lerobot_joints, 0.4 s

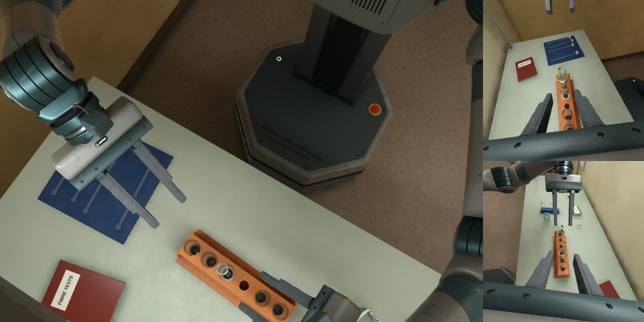R joints 83 34 -54 95 -81 79 166, 668 -59 302, 17 68 -71, 97 -26 -2, 44. L joints 70 28 -38 75 -84 99 -51, 705 131 210, -5 -69 -72, -100 7 0, 48. Torso joints 644. Camera 714 103 983, -24 -14 -96, -51 86 0
{"right_j1.pos": 82.8, "right_j2.pos": 34.4, "right_j3.pos": -54.0, "right_j4.pos": 95.2, "right_j5.pos": -81.2, "right_j6.pos": 79.3, "right_j7.pos": 165.6, "right_grip.pos": 34, "left_j1.pos": 70.0, "left_j2.pos": 28.1, "left_j3.pos": -37.6, "left_j4.pos": 75.0, "left_j5.pos": -83.6, "left_j6.pos": 98.9, "left_j7.pos": -51.0, "left_grip.pos": 38, "t1.pos": 644.4}

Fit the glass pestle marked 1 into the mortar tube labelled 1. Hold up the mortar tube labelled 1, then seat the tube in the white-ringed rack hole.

{"done": true}
